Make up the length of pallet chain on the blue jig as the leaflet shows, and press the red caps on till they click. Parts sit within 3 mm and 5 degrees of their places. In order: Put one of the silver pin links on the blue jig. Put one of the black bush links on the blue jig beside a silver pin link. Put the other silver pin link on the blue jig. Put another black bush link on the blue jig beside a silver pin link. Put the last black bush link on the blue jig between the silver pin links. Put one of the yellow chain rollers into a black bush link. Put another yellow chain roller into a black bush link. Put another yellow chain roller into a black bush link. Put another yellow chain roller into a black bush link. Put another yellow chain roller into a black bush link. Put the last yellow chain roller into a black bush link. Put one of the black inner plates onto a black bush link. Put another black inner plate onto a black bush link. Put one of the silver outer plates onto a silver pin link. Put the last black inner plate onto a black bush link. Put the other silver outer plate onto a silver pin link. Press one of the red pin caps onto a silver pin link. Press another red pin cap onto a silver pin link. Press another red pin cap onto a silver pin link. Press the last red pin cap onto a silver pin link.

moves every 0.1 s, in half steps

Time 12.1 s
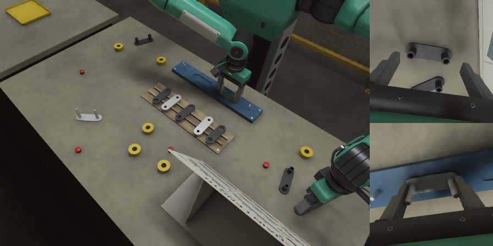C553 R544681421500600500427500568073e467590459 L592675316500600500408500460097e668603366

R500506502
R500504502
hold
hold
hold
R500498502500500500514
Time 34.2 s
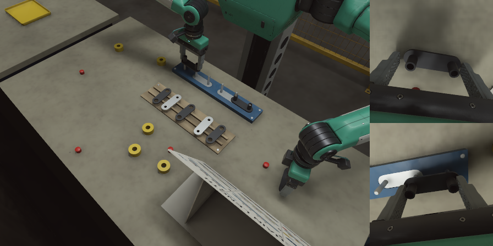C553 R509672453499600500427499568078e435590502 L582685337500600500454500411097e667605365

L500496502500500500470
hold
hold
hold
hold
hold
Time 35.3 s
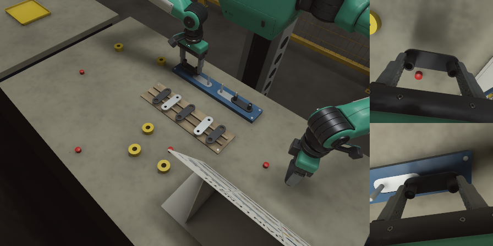C553 R509678453499600501427499568078e435592501 L581669338499600500453500411078e669602366

R500524502 L465430571500522498500
R500520502 L452456594500540498500
R498516502500500498514 L447478604500556500500e461490481
L445494608500562500500e454488477
L445496610500566500500e442488474
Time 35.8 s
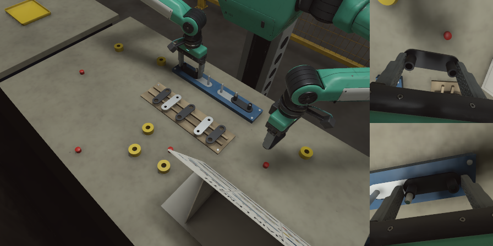C553 R509682453500600500427500568092e435596500 L569662362500600499421500439078e662599363

L444496612502566500500e430488471
R500496504 L445496608502564502500e424488473
R500480504 L445498610502564502500
R498458504 L446498612500566500500
R489432509e494452528 L444496612500566500500
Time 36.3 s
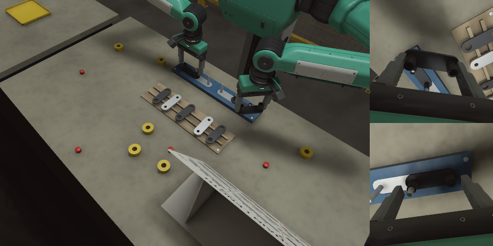C553 R509676453500600500427500568092e434594501 L554662390500600500400500494078e641596356

R471424520e490446553 L445498610500564502500
R440438536 L443498610502564502500
R413464550 L445498610502566500500e369494497
R398484557 L445500608500564500500e364494507
R396494559500500500466 L447504606500560502500e367496517
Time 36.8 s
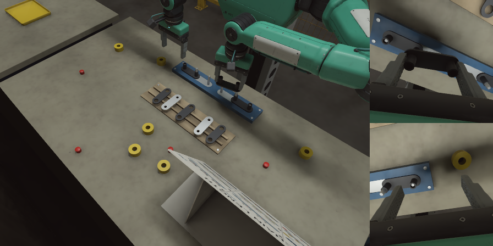C553 R492665462500600500427500568092e429586527 L541662415500600500411500546078e608594354

R398498559 L456512591500546502500
R398498557 L467518572502530500500
R398496555e514514621 L477526548502514500500
R399498553 L488530527
R399498553 L497520510500500502500
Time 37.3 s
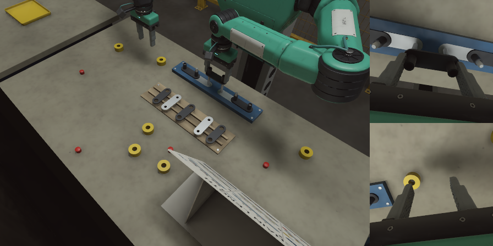C553 R461665478501600499426501568058e431591562 L532668432500600500425500566078e586597358

R398498555 L502506504
R398500555
R402502555
R411508546e521514545
R425516539e516506531
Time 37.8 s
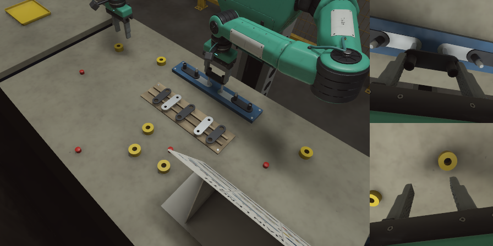C553 R435666492501600499427501568058e438598584 L532669432500600500425500566078e586598358

R448532528e507510512
R467546516e500514500
R485548509e498508496
R496540502
R502522500
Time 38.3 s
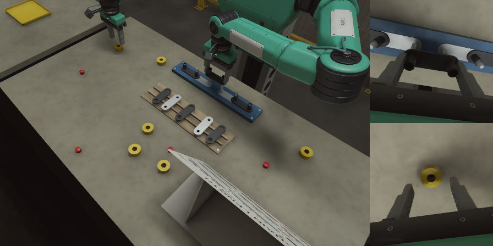C553 R429677495500600500427500568058e439600586 L532669432500600500425500566078e586598358

hold
hold
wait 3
R504496498 L506500498
R506496498
hold
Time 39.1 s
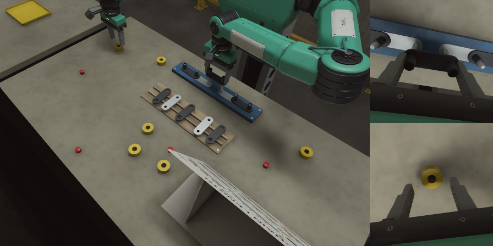C553 R429678495500600500427500568058e439600585 L533669431500600500425500566078e586598358

hold
hold
R500510500 L502500498
R500524502 L502504496
R500530502 L502504496500502500500
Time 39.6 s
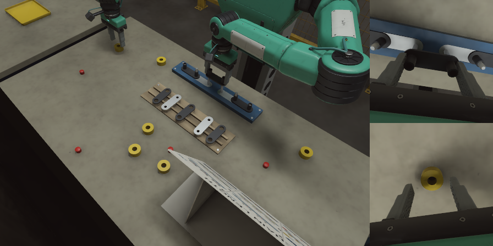C553 R429680495500600500427500568058e439600585 L532669431500600500425500566078e587598358

R500528500 L502504500
R502528500 L502504500500500500500
R502524500 L502506500
R502514500 L502504500
hold
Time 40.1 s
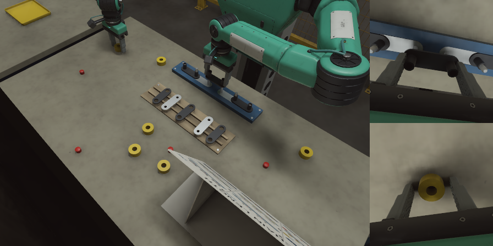C553 R428687495500600500427500568058e438602583 L532671431500600500425500566078e587599358

hold
R504498502500500500470
hold
hold
hold
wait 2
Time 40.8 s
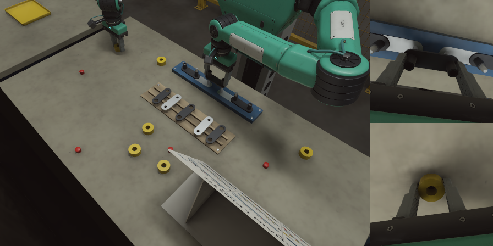C553 R429687495500600500427500568039e438602583 L532671431500600500425500566078e586599358

L504508500
L504518500
L502524500
R502494500 L502524502
R502476500 L502524502
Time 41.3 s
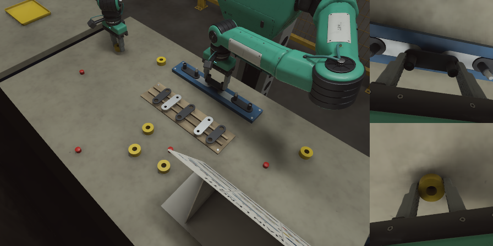C553 R429687495500600500427500568039e438602583 L532677431500600500425500566078e586602358

R502452500 L504524500
R504420500 L504520500
R510402497 L504516500500500500514
R541408477e495474488 L502508500
R575434457
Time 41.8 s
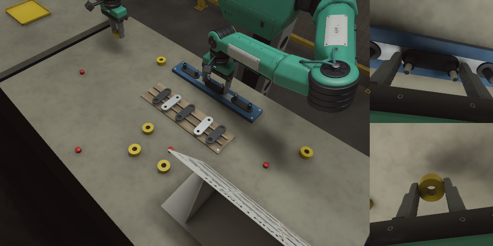C553 R434667492500600499427500568039e439599586 L532681431500600500425500566092e586606358

R598462443
R606484439 L502494500
R610496436e467472404 L502476500
R610498436500500500500e468470392 L500454498
R610498436e472472386 L489432487
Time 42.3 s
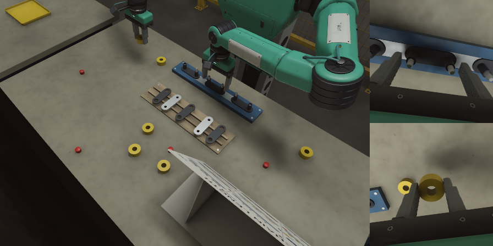C553 R461664476499600501427499568039e431591565 L532675430500600500425500566092e586603358

R610498436e479474375 L474422470
R608498436 L448440445
R608498434 L425466425e508480497
R610500434 L414486412e498492500
R610500434 L412496410500502502466e486500505
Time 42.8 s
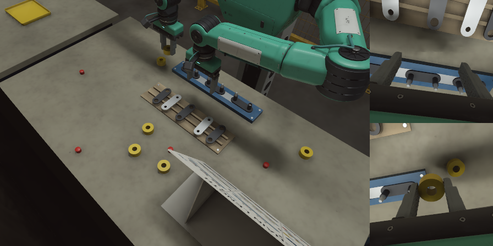C553 R489664459499600501427499568039e429585529 L515664413501600501425500566092e588595358

R610500436 L414498412
R610498434 L414500414
R610500434e547498362 L412500412
R606506437e555498372 L412502412
R592514446 L412500412
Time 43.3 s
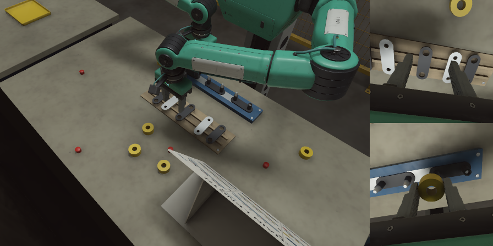C553 R517665442500600501427499568039e440583492 L491664389500600501426499567058e580597361

R573520457 L412500414498502502500
R548528471 L410500416
R529532482 L410504416
R512522493 L419510423
R504506500498500500500 L429518433
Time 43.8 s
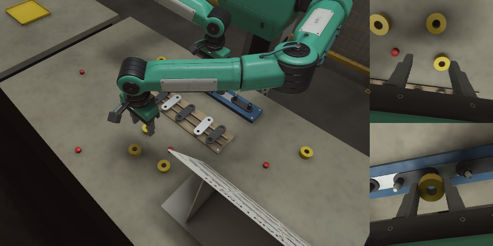C553 R527671436500600501427499568039e448588478 L469665367500600502426499568058e563601369

L449534451
L466546466
L483552483
L496548494
L502530502
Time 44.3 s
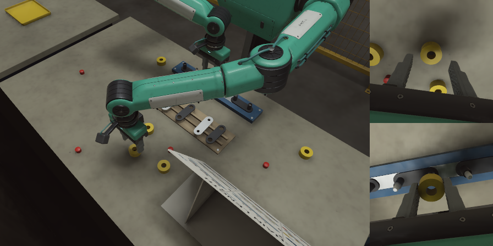C553 R527671437500600500427500568039e449588478 L463676360500600501426499568058e554609377

hold
hold
hold
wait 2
R500500502 L500498504
hold
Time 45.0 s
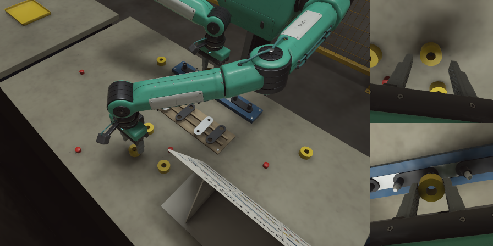C553 R526671437500600500427500568039e448588478 L462677360500600501426499568058e554609377

hold
hold
R502508502 L504510500
R504518502 L504522498
R504522502 L504530498
R502518502 L502528500
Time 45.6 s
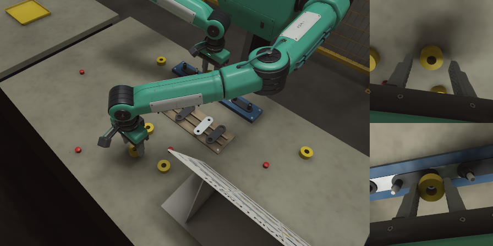C553 R527674437500600500427500568039e449590477 L463681360500600501426499568058e553612377

R500514502 L502526502
R502510502 L502522502
R502506502 L502514502
hold
hold
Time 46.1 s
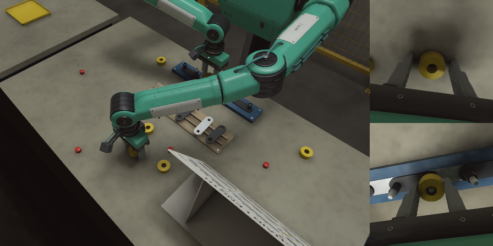C553 R527677437500600500427500568039e449592477 L463686360500600501426499568058e553614378

L502498504500500500470
hold
L502498502
hold
hold
hold
